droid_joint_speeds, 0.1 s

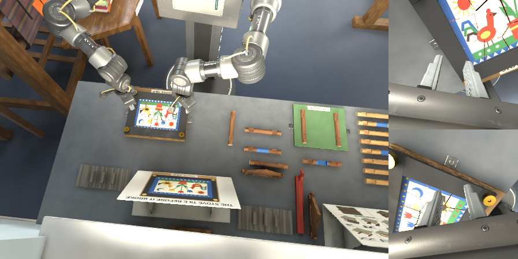R joints 99 31 -118 104 -65 2 29, 508 -242 86, 0 0 -100, -74 -67 0, 36. L joints 95 0 -111 93 -69 4 -33, 475 10 86, 0 0 -100, -60 -80 0, 36. Torso joints 688. Base. Camera 976 147 1179, -35 -6 -94, -20 98 1

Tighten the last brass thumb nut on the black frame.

[0.08, -0.14, -0.21, -0.25, 0.19, 0.14, -1.72, 0.67, 0.07, -0.02, -0.14, -0.23, 0.13, 0.15, 1.55, 0.67, 0.004, 0.000, 0.000, 0.00]
